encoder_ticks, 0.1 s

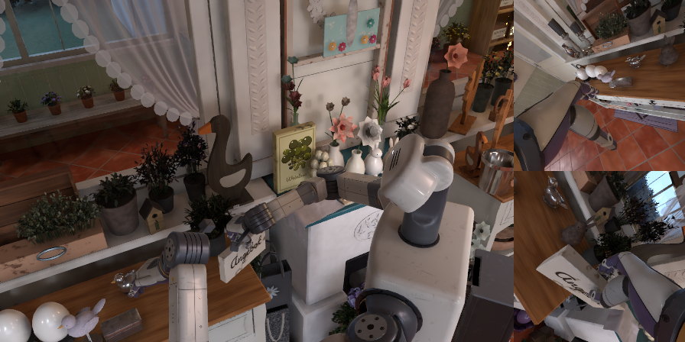R joints 65 32 -73 109 -153 106 -109, 561 -155 1060, -1 -27 -96, 97 -23 5, 23, tips 16 26 125, 24 64 125, 7 64 125, -10 43 56, -22 42 51. L joints 69 47 -41 114 57 -104 47, 550 233 1246, 0 0 -100, -100 0 0, 96, tips 15 12 123, 21 -106 124, 4 -106 125, -13 -107 122, -28 -104 102. Torso joints 826. Base. Camera 41 715 2032, 38 -73 -57, -90 -44 -4
2782,2411,1216,3285,312,3253,809,23,16,26,125,24,64,125,7,64,125,-10,43,56,-22,42,51,2833,2580,1583,3345,2694,870,2578,96,15,12,123,21,-106,124,4,-106,125,-13,-107,122,-28,-104,102,826,0,0,2048

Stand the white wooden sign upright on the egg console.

2845,2283,1125,3115,360,3263,939,8,18,44,119,22,56,123,6,56,122,-10,42,56,-21,42,51,2833,2581,1584,3346,2695,870,2578,96,15,12,123,21,-106,124,4,-106,125,-13,-107,122,-28,-104,102,826,0,0,2048
